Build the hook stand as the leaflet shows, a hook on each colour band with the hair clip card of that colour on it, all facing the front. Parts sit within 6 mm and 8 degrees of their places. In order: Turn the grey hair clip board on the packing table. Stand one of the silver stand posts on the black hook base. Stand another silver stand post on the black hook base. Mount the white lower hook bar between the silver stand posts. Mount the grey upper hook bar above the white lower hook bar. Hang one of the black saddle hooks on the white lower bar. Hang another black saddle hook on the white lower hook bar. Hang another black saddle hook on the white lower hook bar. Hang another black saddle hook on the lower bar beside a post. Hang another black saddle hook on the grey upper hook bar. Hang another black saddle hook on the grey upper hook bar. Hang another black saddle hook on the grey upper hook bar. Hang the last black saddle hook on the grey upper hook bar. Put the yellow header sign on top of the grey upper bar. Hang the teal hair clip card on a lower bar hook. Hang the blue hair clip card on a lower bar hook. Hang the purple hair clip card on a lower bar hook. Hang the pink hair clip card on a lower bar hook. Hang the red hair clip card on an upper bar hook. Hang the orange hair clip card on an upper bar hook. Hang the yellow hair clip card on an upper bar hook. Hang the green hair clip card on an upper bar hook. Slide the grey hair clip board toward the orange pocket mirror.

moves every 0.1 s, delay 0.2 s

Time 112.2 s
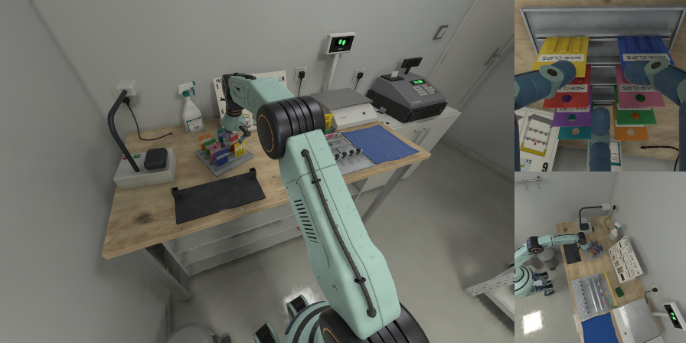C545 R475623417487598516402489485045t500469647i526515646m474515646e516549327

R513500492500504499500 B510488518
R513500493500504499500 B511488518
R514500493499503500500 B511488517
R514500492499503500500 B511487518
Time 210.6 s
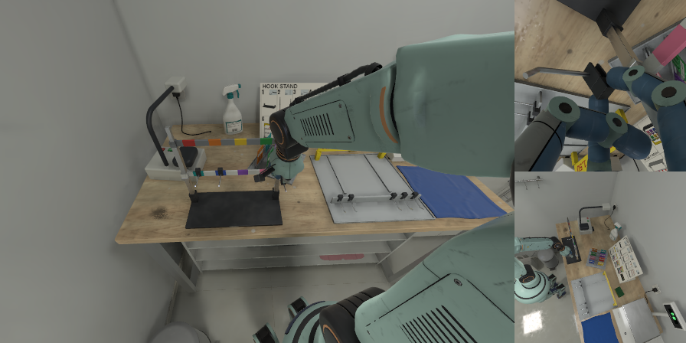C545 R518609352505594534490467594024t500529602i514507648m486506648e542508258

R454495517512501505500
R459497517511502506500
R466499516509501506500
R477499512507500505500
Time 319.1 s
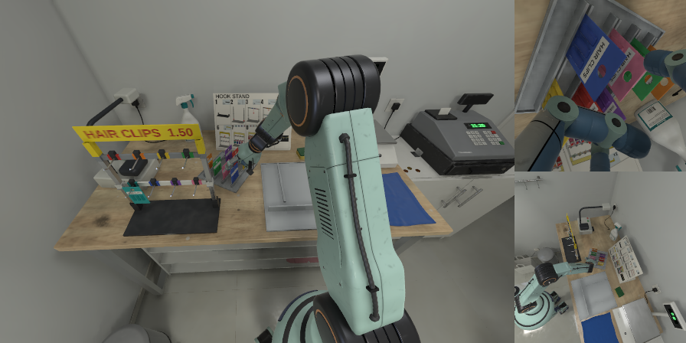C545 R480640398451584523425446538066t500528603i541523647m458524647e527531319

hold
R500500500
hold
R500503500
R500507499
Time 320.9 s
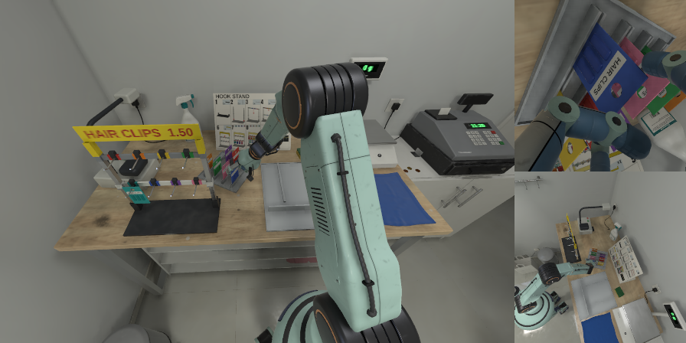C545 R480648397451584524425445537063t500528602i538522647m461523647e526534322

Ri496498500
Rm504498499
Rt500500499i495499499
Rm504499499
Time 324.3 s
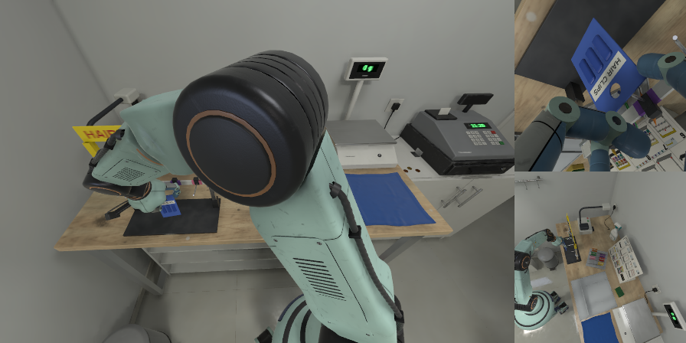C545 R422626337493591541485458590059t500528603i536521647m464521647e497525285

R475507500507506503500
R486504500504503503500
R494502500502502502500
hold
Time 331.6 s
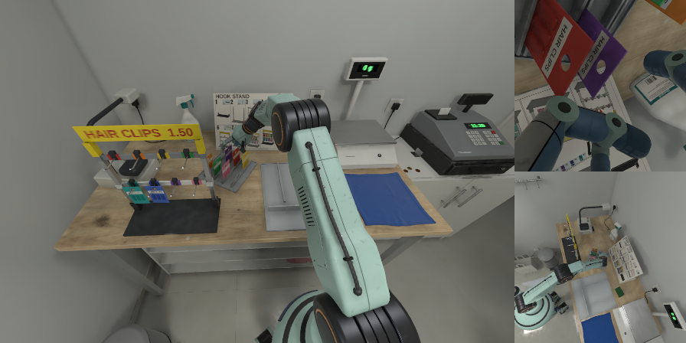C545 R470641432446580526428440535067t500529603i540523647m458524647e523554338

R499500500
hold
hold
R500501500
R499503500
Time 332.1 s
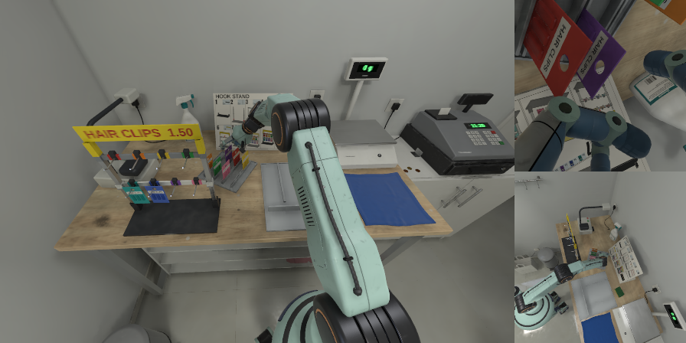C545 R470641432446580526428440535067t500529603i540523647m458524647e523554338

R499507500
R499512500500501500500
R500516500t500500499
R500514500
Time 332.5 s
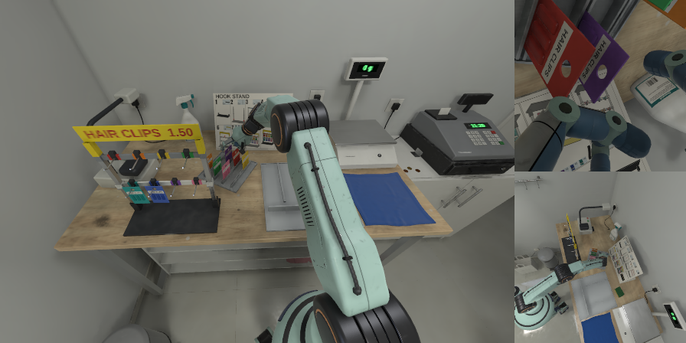C545 R470643432446580526428440536067t500528603i540523647m458524647e523555339

R500510499
hold
R500501500t500500501
hold
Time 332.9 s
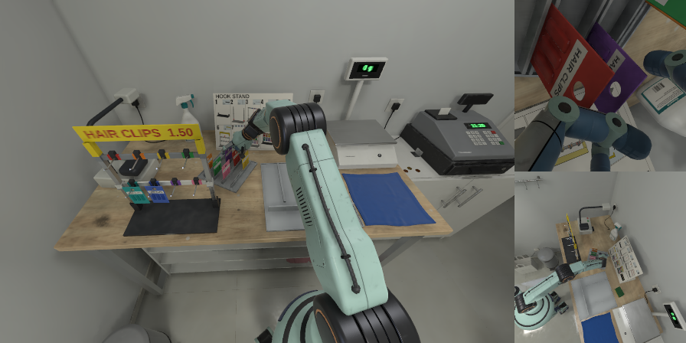C545 R470649431446580526429440536067t500529602i540523647m458524647e522557340

hold
Rt500500499i497498500m504498500
hold
Ri497498500
Ri497498500m503498500
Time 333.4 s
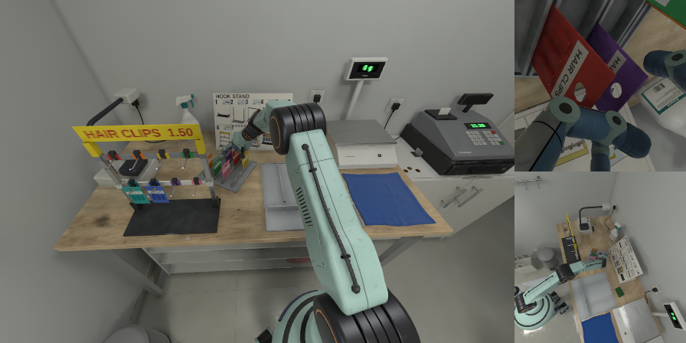C545 R470649432446580526429440536065t500529602i539523647m459524647e522557340

Rt500500501i497498500m503498500
Ri497498500m503498500
Ri496498500m503498500
Rm503498500
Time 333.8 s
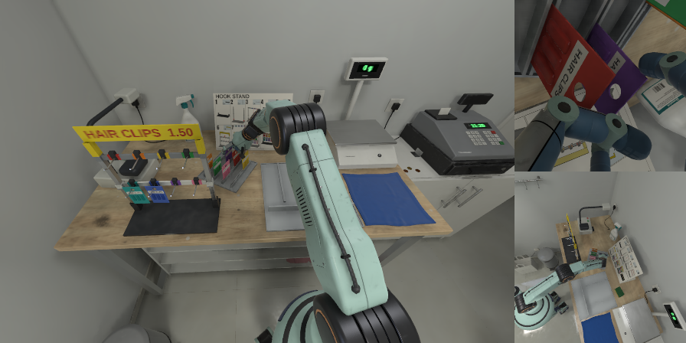C545 R470648432446580526429440536061t500529602i537521647m462522647e522557340

Ri495499499m504498499
hold
Ri495500499m505499499
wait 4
R501500500
hold
hold
hold
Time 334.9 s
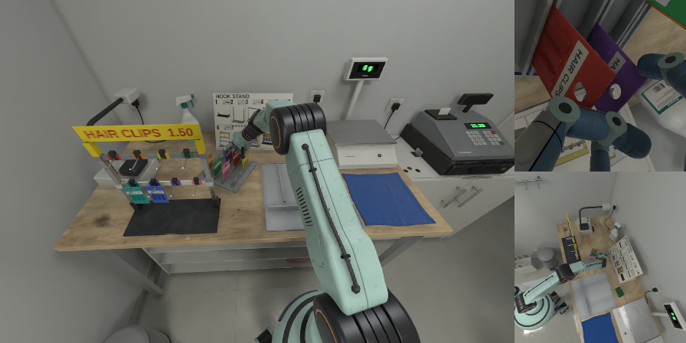C545 R470649432446580526429440536059t500529603i536521647m463521646e522557340

hold
R500497500
R500492500
R500484500499501499500
R500477499
R498469497497503497500
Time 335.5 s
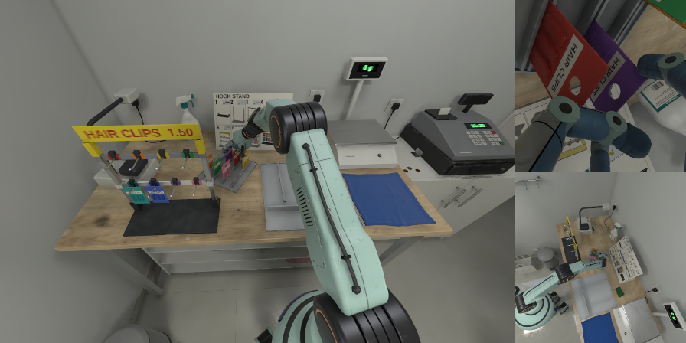C545 R470646432446580526429440536059t500529603i536521647m463521646e522557339

R496461494494505495500
R495457490492507493500
R497458487491508492500
R500463481491509492500
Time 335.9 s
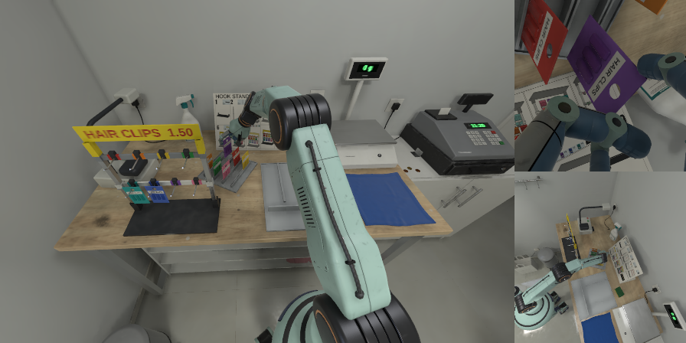C545 R469631430452585524428447544059t500529603i536521647m463521646e522551336

R503470475492510492500
R507482468493510493500
R511491462494510494500
R515498457495510494500
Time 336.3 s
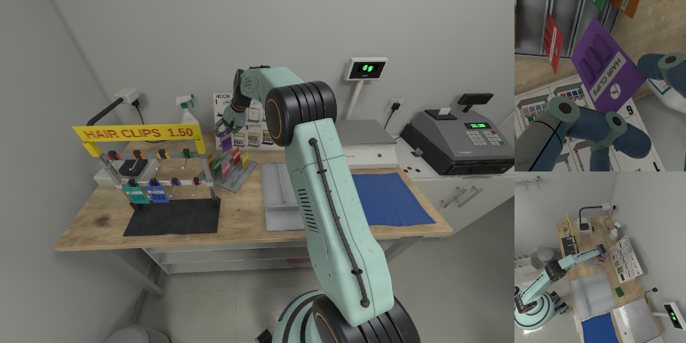C545 R470617420466592519430462560059t500529603i536521647m463521646e519543329

R517504453495510495500
R518507451495510495500
R518507451496511495500
R515506451497511495500
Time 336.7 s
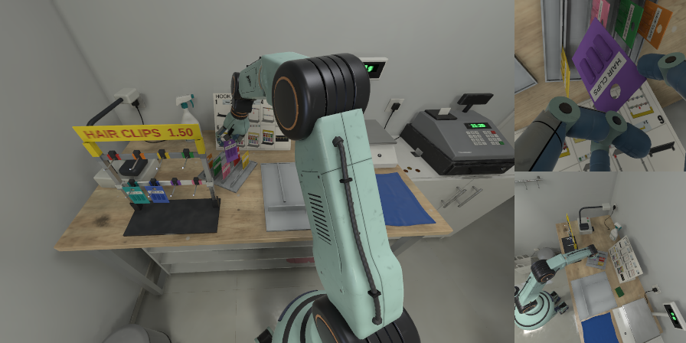C545 R478617398477596517439472574059t500528603i536521647m463521646e522526311

R512505449497510495500
R507503450499510496500
R501501450500510496500
R496499449502510497500
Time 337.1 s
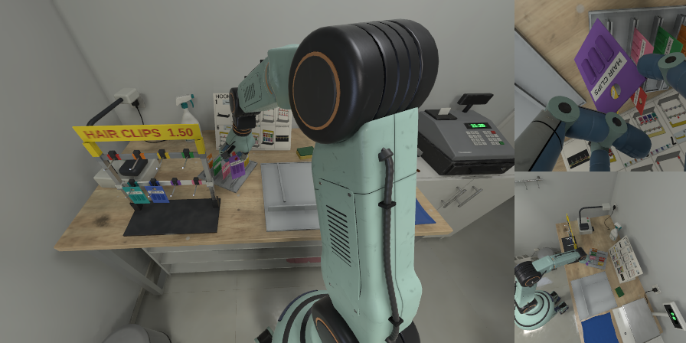C545 R483619379485597517449478583059t500529603i536521647m463521646e525519300

R491498450503510498500
R485497452504510499500
R481498457504510499500
R475501463505510500500
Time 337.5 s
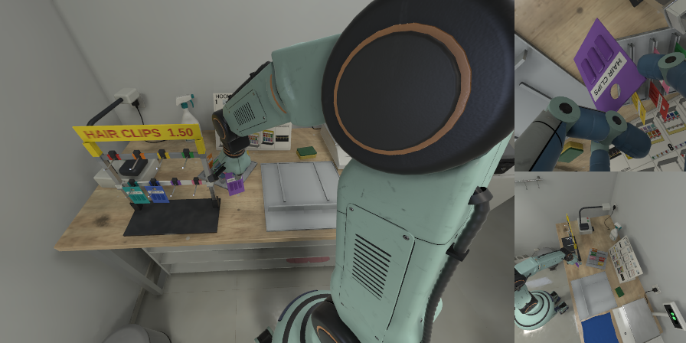C545 R481618357492597524461475589059t500529603i536521647m463521646e529512283

R469504471505509501500
R463507478506508503500
R458509485506508504500
R453512490506508504500
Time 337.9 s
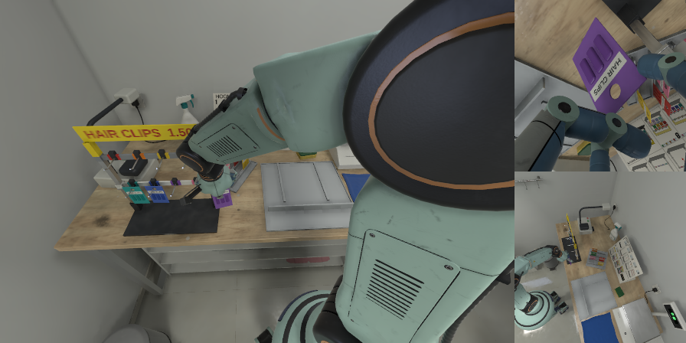C545 R467619341496594535475466591059t500529603i536521647m463521646e528511277

R451514495507507505500
R450514497507507505500
R450513497507507505500
R455512497507506505500
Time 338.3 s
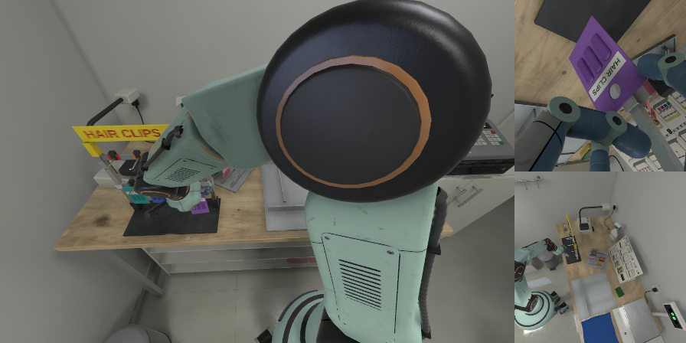C545 R449624339496590543486456589059t500529603i536521647m463521646e517514280

R462511498506505504500
R474507499504503503500
R485504500502501502500
R494502500
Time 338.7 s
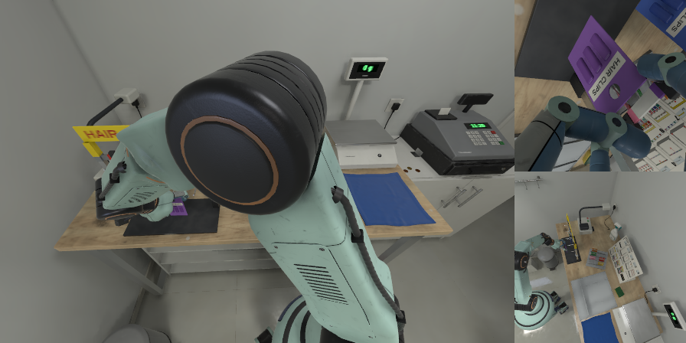C545 R431629338496585552496448585059t500529603i536521647m463521646e501522283

hold
R500500500500500501500
hold
hold
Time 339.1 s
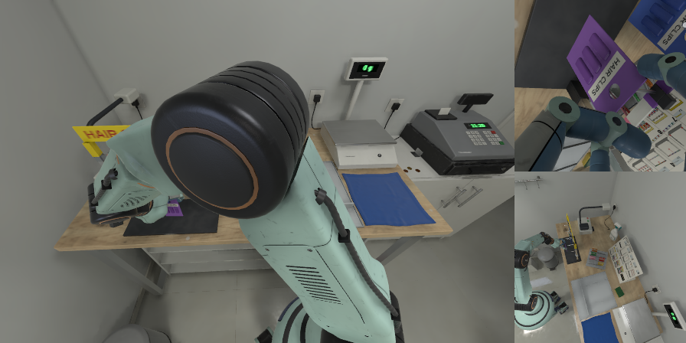C545 R428630338494585553498447585059t500529603i536521647m463521646e498524283

R500499502
R501499505500500501500
R501500509499499502500
R501500513499499502500
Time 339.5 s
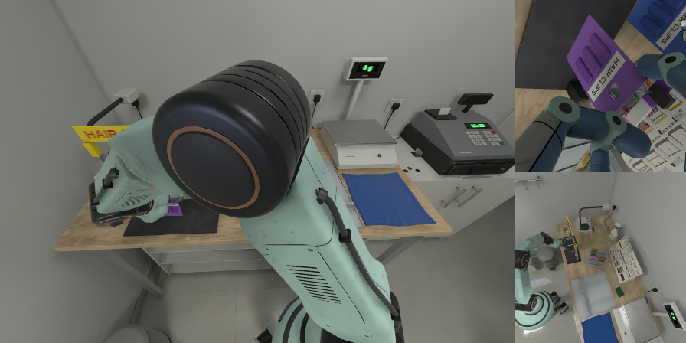C545 R428630339494585553498447585059t500528603i536521647m463521646e498524284

R501501514499499503500
R501503513499499504500
R501503514500500505500
R500502515500500504500
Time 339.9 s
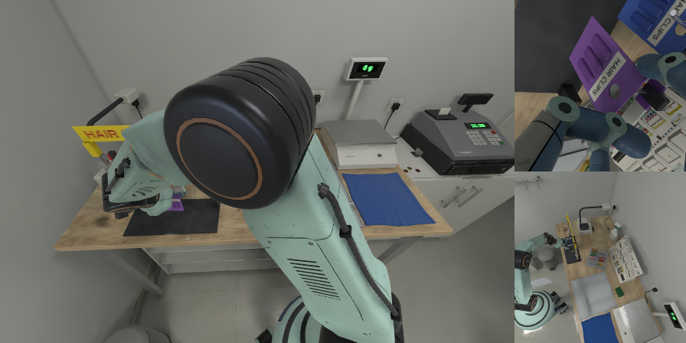C545 R428630343490585551499448586059t500529603i536521647m463521646e499524285

R500500516500500503500
R499499516500500503500
R499499512
R500500508500500501500
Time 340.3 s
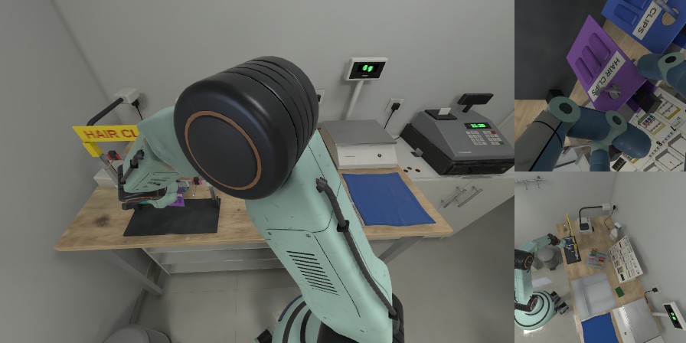C545 R428631350485585551502449586059t500529603i536521647m463521646e500524288

R500500504
hold
hold
Ri503502500m496502500
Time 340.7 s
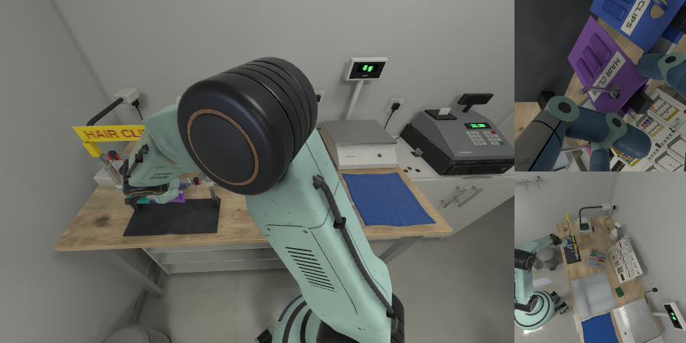C545 R427631353484585551503449586059t500529603i536521647m463521646e500525290

Ri504502500
Rm496502500
Ri503502500m496502500
Rm498502500
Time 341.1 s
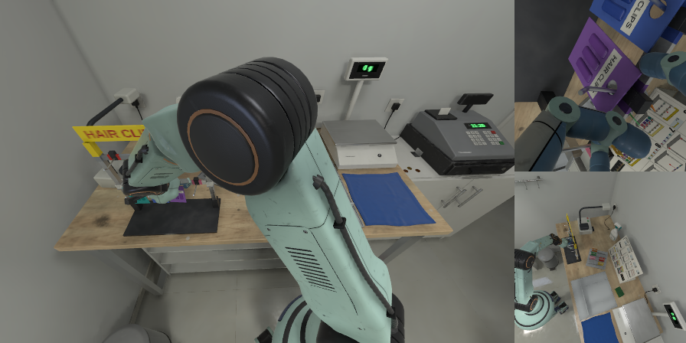C545 R427631353484584551503449586064t500529603i539522647m460522646e500525290

hold
hold
hold
hold
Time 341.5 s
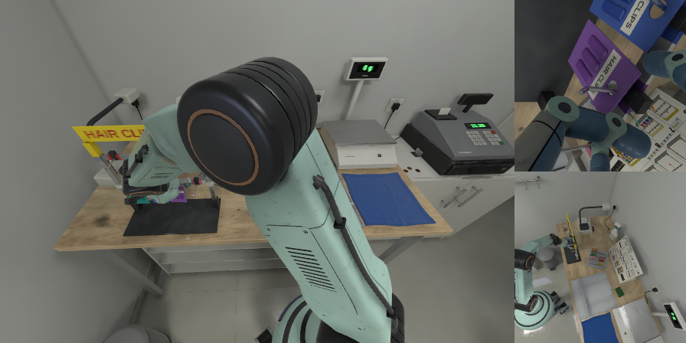C545 R427631353484584551503449586066t500529603i540524647m458524646e500525290

hold
hold
hold
hold
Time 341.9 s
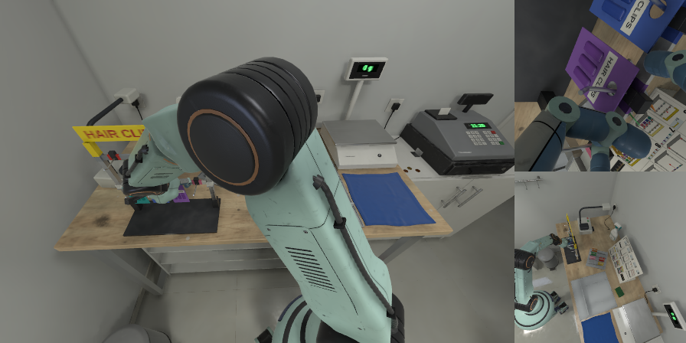C545 R427631353484584551503449586067t500529603i540524647m458524646e500525290

hold
hold
hold
hold
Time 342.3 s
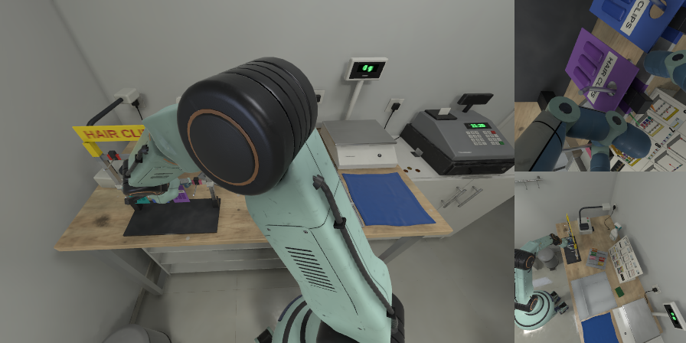C545 R427631353484584551503449586066t500528603i540524647m458524646e500525290

hold
R501497498
R502492496
R504487494
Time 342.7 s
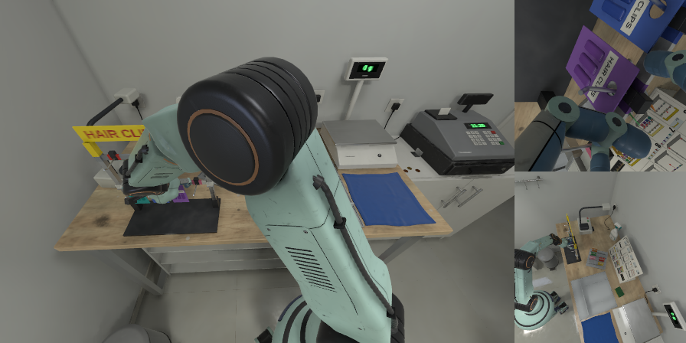C545 R428630353484584551503449586067t500529603i540524647m458524646e500524289

R508484491499499499500
R518485488497495497500
R530489487495492496500
R541494487493489494500
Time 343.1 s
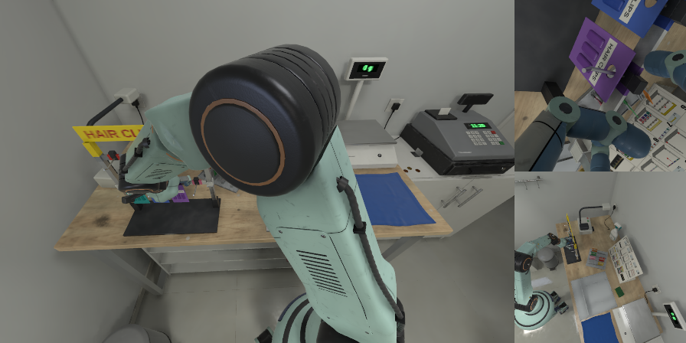C545 R430625350484585550501450586067t500529603i540524647m458524646e504522287

R547498488492486493500
R549499492491485493500
R547499499491485494500
R544500507492485495500
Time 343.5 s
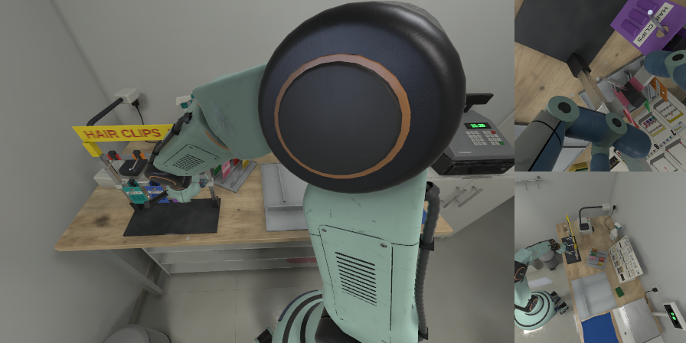C545 R449622344483591538481459589067t500529603i540524647m458524646e517515282

R541501515493485497500
R538502524493484498500
R534503530494484500500
R528505535496485501500
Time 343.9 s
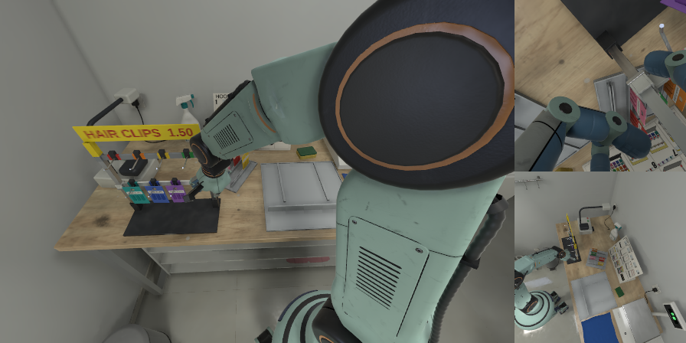C545 R467622348480595523459471586067t500529603i540524647m458524646e527512280

R521506538499485502500
R513510540502485503500
R506513542505486504500
R498516544508487506500
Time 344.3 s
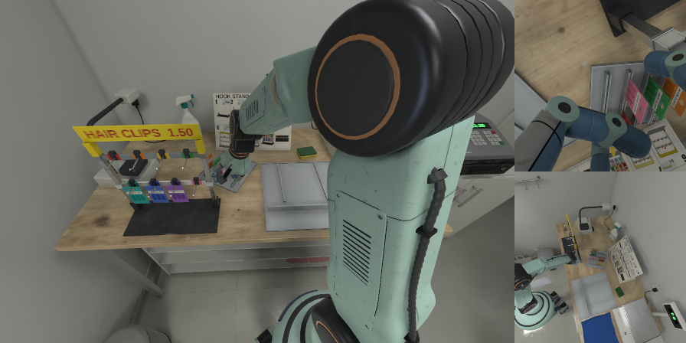C545 R479625366472595513439472574067t500529603i540524647m458524646e527516293

R491518545511488507500
R487520545512488508500
R486520544513488508500
R486519542512489507500
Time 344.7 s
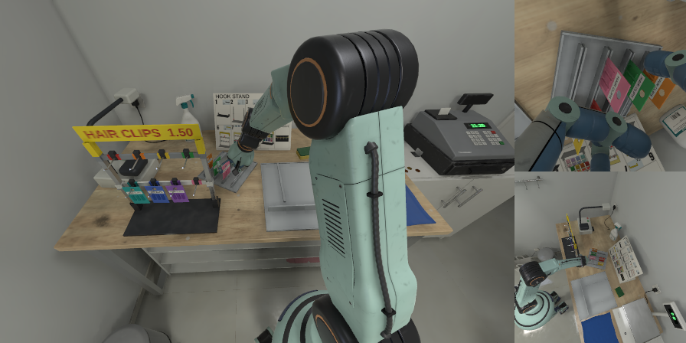C545 R476632383461591518431459559067t500529603i540524647m458524646e525521305

R488515535510491506500
R491511525508494505500
R495506515505496503500
R497502506
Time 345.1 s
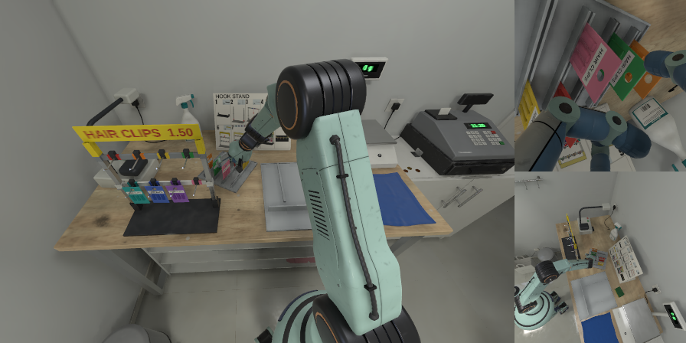C545 R471640400450583524428444541067t500528603i540524647m458524646e523532319

R498501501501500501500
hold
hold
R500499500
